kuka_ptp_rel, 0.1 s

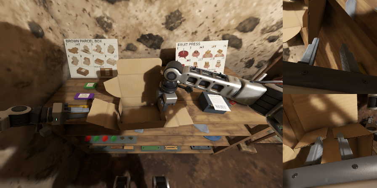R joints 71 34 -78 103 75 -94 -28, 426 -115 887, 1 1 -100, -100 -8 -1, 31. L joints 26 87 -59 106 156 -34 -22, 391 286 874, 40 -76 -51, -5 54 -84, 44. Torso joints 406. Base. Head 0 45. Camera 120 0 1281, 71 0 -71, 0 -100 0

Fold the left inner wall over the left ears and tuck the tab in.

R: GRIP(32.4)
L: PTP_REL {A1 2.02, A2 0.04, A3 -0.06, A4 2.82, A5 -6.29, A6 1.66, A7 7.26}
L: GRIP(50.0)
